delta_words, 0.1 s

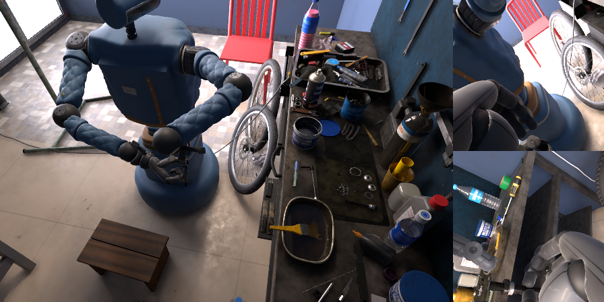R -136 791 592, 97 -4 23, 23 44 -87, 0, tips 18 36 108, 24 52 109, 6 45 63, -14 43 56. L -141 729 591, -1 100 0, 1 0 -100, 28, tips 16 -25 123, 26 -69 125, 6 -69 124, -13 -40 66. Camera 876, 0 76 65, 100 0 0

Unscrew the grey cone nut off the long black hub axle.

R right 0t505514495i499480481m500500500r500500500 L left 1 down 1 near 2 cw 24 close 1t500500500i500500499m500500500r500500500
